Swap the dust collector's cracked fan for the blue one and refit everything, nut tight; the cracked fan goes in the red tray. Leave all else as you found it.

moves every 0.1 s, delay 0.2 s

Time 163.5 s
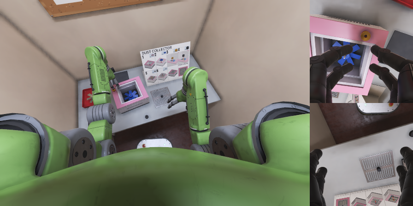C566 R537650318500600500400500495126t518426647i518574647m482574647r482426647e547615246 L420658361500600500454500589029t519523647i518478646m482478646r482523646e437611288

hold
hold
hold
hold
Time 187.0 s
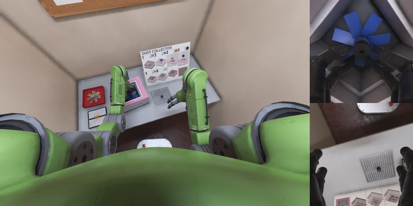C566 R537651318500600500400500495126t518426647i518574647m482574647r482426647e547616246 L441690358500600500486500401036t518526646i518474647m482474646r482526647e445637282

L501500493500464500500
L501500496500480500500
hold
L500499500500499500500
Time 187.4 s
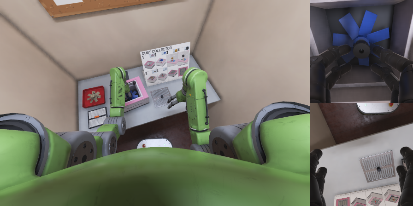C566 R537651318500600500400500495126t518426647i518574647m482574647r482426647e547616247 L441690355500600500539500408036t518526646i518474647m482474646r482526647e445638279

L500499499
L500499499t500498500i500504499m500502500r500497500
Lt500492500i500509499m500507500r500492500
L500499499500501500500t500489500i500512500m500511500r500488500
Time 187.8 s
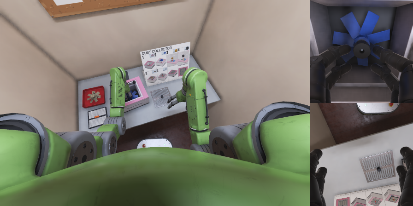C566 R537651318500600500400500495126t518426647i518574647m482574647r482426647e547616246 L441690355500600500540500408035t518526646i518475647m482475646r482525647e445638279

L500499499500503500500t500497500i500501500m500502500r500498500
L500500500500504500500t500496498i500508497m500506498r500493497
L500500500500504500500t500490495i500518492m500514494r500486493
L500499500500506500500t500484493i500526488m500522490r500477489
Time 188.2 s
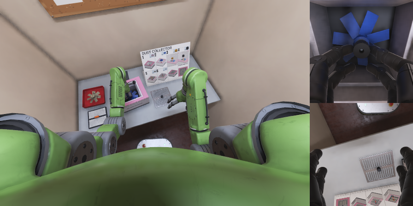C566 R537651318500600500400500495126t518426647i518574647m482574647r482426647e547616246 L441690356500600500537500407025t518520647i518480647m482482646r482518646e445638280

L500499501501515500500r500482492
L499499503501527500500t500482493i500527489m500512495r500488495
L500499505500542500500
L501499507500553500500
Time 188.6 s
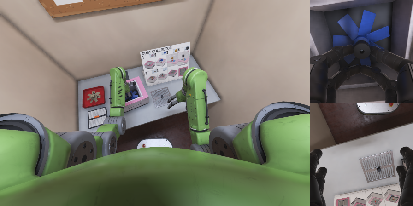C566 R537651318500600500400500495126t518426647i518574647m482574647r482426647e547616246 L441690356500600500516500401022t518519646i518481646m482494641r482505641e445638280

L503499508500559500500i500527488
L505499507500560500500
L506499506500560500500
L507499504500561500500
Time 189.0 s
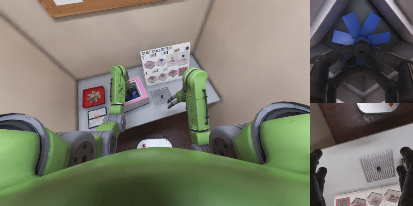C566 R537651318500600500400500495126t518426647i518574647m482574647r482426647e547616246 L442690360500600500441500420022t518519646i518482646m482494642r482505641e445636283

L508499502500561500500
L509499501501561500500
L509499499500560500500
L509499497500560500500
